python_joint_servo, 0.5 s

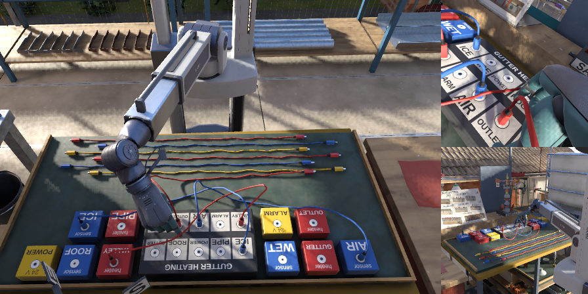R joints 19 96 173 37 -75 -37, 749 -98 82, -7 29 -95, 94 35 4, 40, tips 15 7 122, 16 89 122, 7 35 85, -8 31 76, -18 32 68. Torso joints 575. Base. Camera 1141 6 849, -64 4 -77, 6 100 0
arm.servo_j([0.328, 1.676, 0.173, 0.648, -1.308, -0.640])
arm.gripper.move(0.040)
arm.move_thumb(0.015, 0.007, 0.122)
arm.move_index(0.016, 0.089, 0.122)
arm.move_middle(0.007, 0.035, 0.085)
arm.move_ring(-0.008, 0.031, 0.076)
arm.move_little(-0.018, 0.032, 0.068)
torso.move(0.575)
base.move(0.000, 0.000, 0.000)

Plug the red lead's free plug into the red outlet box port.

arm.servo_j([0.379, 1.750, 0.206, 0.655, -1.397, -0.635])
arm.gripper.move(0.044)
arm.move_thumb(0.015, 0.004, 0.122)
arm.move_index(0.015, 0.090, 0.122)
arm.move_middle(0.007, 0.036, 0.087)
arm.move_ring(-0.009, 0.032, 0.078)
arm.move_little(-0.018, 0.032, 0.070)
